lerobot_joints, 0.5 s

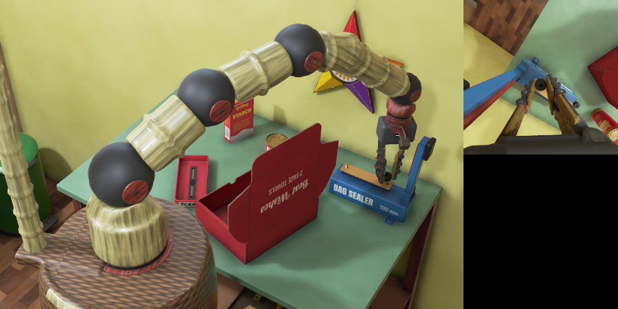R joints 43 61 10 57 0 52 -62, 596 -525 149, -1 2 -100, -32 95 2, 26. Torso joints 456. Base. Camera -898 -463 1425, 74 19 -64, 24 -97 -1
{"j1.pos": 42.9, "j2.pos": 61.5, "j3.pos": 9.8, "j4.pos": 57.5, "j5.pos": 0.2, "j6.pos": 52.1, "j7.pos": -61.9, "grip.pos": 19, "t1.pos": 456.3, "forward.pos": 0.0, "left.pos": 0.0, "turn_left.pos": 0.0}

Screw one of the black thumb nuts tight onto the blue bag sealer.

{"j1.pos": 42.2, "j2.pos": 67.5, "j3.pos": 6.3, "j4.pos": 52.8, "j5.pos": 0.4, "j6.pos": 53.4, "j7.pos": -70.2, "grip.pos": 14, "t1.pos": 456.3, "forward.pos": -0.1, "left.pos": -0.1, "turn_left.pos": 0.0}
